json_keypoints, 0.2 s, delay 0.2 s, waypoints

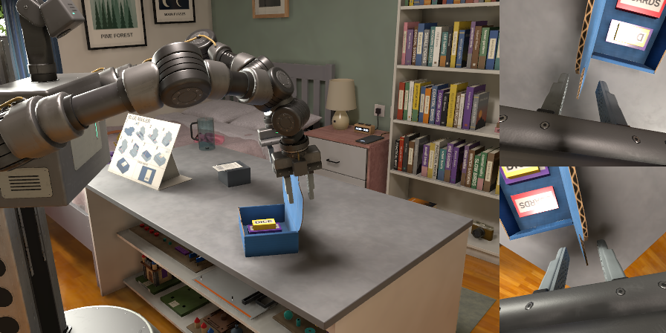R 680 -100 785, 12 12 -99, 99 11 13, 40. L 654 138 785, 14 -9 -99, -99 -10 -13, 40. Base. Camera 564 -1148 1209, -1 95 -31, 100 0 -3
{"right": {"points": [665.9, -114.5, 903.1, 650.3, -103.3, 780.8, 709.9, -96.8, 788.8]}, "left": {"points": [637.1, 148.9, 903.4, 624.3, 134.7, 781.3, 683.2, 140.9, 789.0]}, "base": [0.0, 0.0, 0.000]}

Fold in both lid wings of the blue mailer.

{"right": {"points": [665.5, -114.0, 903.6, 669.8, -101.1, 783.9, 690.0, -99.0, 786.6]}, "left": {"points": [636.2, 149.4, 904.0, 643.6, 137.4, 784.4, 663.3, 139.6, 787.1]}}
